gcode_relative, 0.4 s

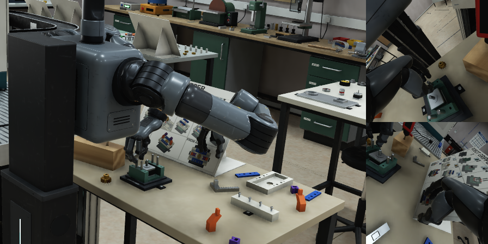R 497 -90 90, 0 0 -100, 8 100 0, 53, tips 17 12 124, 27 81 125, 6 81 125, -13 40 67. L 259 16 87, 0 0 -100, 100 0 0, 19, tips 17 -30 123, 25 -65 125, 6 -65 124, -13 -41 66. Base. Camera -892 -1221 734, 71 64 -29, 69 -72 8

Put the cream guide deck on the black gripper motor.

T1 G91 G1 X0.0 Y0.0 Z0.0 A0.0 B0.0 C0.0 S52.7
T2 G91 G1 X-0.4 Y-0.5 Z8.4 A0.0 B0.0 C0.0 S18.9
